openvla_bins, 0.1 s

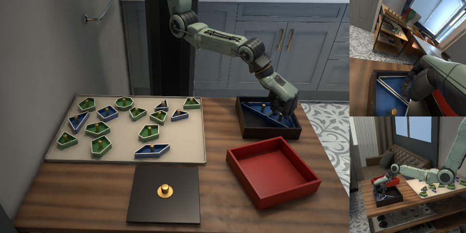R 393 -13 1088, 10 81 58, 77 31 -56, 7, tips 20 37 149, 21 76 151, 8 51 84, -13 48 76. Camera 707, 0 -79 -62

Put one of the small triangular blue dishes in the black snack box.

126 121 123 128 128 128 22 128 126 128 127 129 128 128 128 129 128 128 129
